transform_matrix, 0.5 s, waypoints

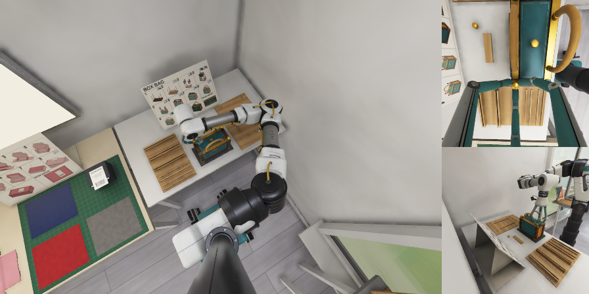R 461 -108 151, 3 -1 -100, -87 50 -3, 14, tips 0 -14 199, 12 7 198, -12 7 199. Base. Camera 32 -36 1117, 31 -18 -93, -50 -87 0
matrix: -0.500 -0.865 0.027 0.461 -0.866 0.500 -0.011 -0.108 -0.004 -0.029 -1.000 0.151; gripper: 0.014; thumb: 0.000 -0.014 0.199; index: 0.012 0.007 0.198; middle: -0.012 0.007 0.199
base: 0.000 0.000 0.000

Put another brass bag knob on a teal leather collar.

matrix: -0.479 -0.878 -0.005 0.460 -0.838 0.459 -0.295 -0.105 0.262 -0.137 -0.955 0.151; gripper: 0.021; thumb: 0.000 -0.018 0.199; index: 0.015 0.009 0.199; middle: -0.014 0.008 0.199
